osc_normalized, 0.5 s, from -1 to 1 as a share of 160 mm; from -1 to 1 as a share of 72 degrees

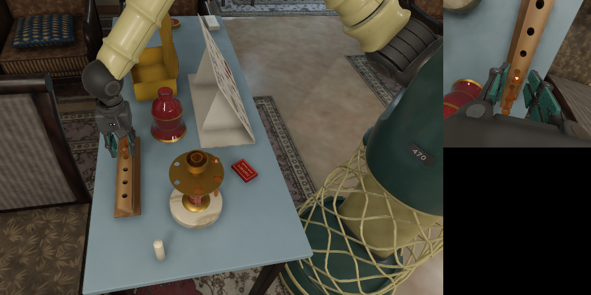R 761 -487 107, 0 -1 -100, 93 -36 0, 38. Base. Camera 850 91 747, -40 -52 -76, -84 53 7

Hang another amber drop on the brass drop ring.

[0.003, 0.000, 0.012, 0.000, 0.000, 0.000, 0.99, 0.000, 0.000, 0.000]
